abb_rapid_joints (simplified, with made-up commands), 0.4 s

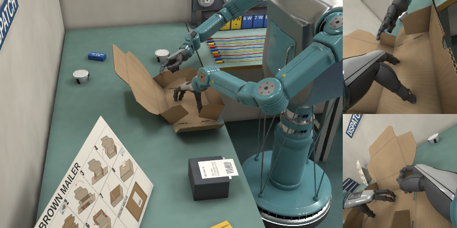R joints 18 54 -36 98 137 -18 -4, 493 -196 845, 10 97 -24, 98 -13 -14, 0, tips 33 78 94, 32 116 118, 6 40 64. L joints 67 16 -86 86 51 -45 13, 483 -55 774, 2 -2 -100, -48 88 -3, 96, tips 15 14 122, 21 -106 124, 4 -114 124. Torso joints 271. Base. Camera 915 1273 1753, -21 -78 -59, -96 27 -1
T_ROB_R: MoveAbsJ [17.5,54.4,-36.0,97.5,136.9,-17.8,-3.6], v10, fine, tool0;
T_ROB_R: g_MoveTo 0.0;
T_ROB_R: Set_thumb [32.6,77.9,94.1];
T_ROB_R: Set_index [32.0,115.6,118.3];
T_ROB_R: Set_middle [5.6,39.9,63.8];
T_ROB_L: MoveAbsJ [66.9,16.4,-85.7,86.3,51.1,-45.4,13.2], v10, fine, tool0;
T_ROB_L: g_MoveTo 96.0;
T_ROB_L: Set_thumb [15.1,14.3,122.2];
T_ROB_L: Set_index [21.5,-105.9,123.9];
T_ROB_L: Set_middle [3.9,-113.6,124.2];
Set_torso [270.7];
Set_base [0.0,0.0,0.0];

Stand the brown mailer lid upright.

T_ROB_R: MoveAbsJ [8.8,56.1,-31.0,100.6,140.5,-23.6,-4.7], v150, fine, tool0;
T_ROB_R: Set_thumb [33.4,78.1,95.0];
T_ROB_R: Set_index [26.7,102.8,124.0];
T_ROB_R: Set_middle [5.5,39.9,63.7];
T_ROB_L: MoveAbsJ [66.6,15.6,-86.5,84.3,52.2,-45.4,12.1], v30, fine, tool0;
T_ROB_L: g_MoveTo 94.0;
T_ROB_L: Set_thumb [16.1,6.9,124.2];
T_ROB_L: Set_index [22.1,-105.4,124.5];
T_ROB_L: Set_middle [3.8,-102.3,126.5];
